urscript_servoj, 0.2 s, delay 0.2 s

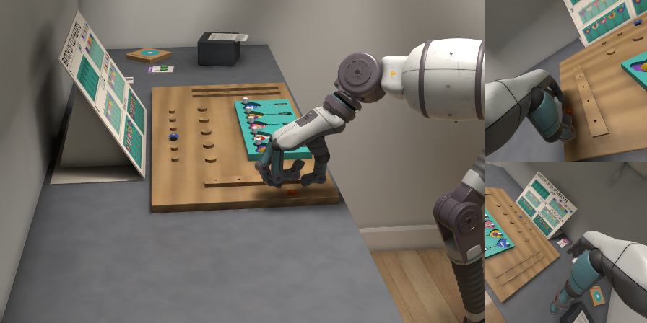R joints 26 143 -35 123 -22 7 153, 537 -546 283, 0 0 -100, 100 0 0, 119, tips 21 -14 152, 30 130 154, 6 130 155. L joints 92 49 -81 101 42 -55 51, 800 172 33, 5 -1 -100, -97 22 -6, 20, tips 24 -30 133, 25 -86 135, 9 -54 93. Torso joints 441. Camera 1542 1374 696, -43 -81 -40, -88 47 0
servoj([0.4583, 2.4913, -0.6081, 2.1461, -0.3912, 0.1154, 2.6721]) # right
rq_move(0) # right
set_thumb([0.021, -0.014, 0.152]) # right
set_index([0.030, 0.130, 0.154]) # right
set_middle([0.006, 0.130, 0.155]) # right
servoj([1.6138, 0.8490, -1.4125, 1.7691, 0.7357, -0.9586, 0.8925]) # left
rq_move(212) # left
set_thumb([0.024, -0.030, 0.133]) # left
set_index([0.025, -0.086, 0.135]) # left
set_middle([0.009, -0.054, 0.093]) # left
set_torso([0.441])

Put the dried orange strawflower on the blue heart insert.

servoj([1.5916, 0.8425, -1.4130, 1.7563, 0.7090, -0.9423, 0.8992]) # left
set_middle([0.009, -0.054, 0.092]) # left
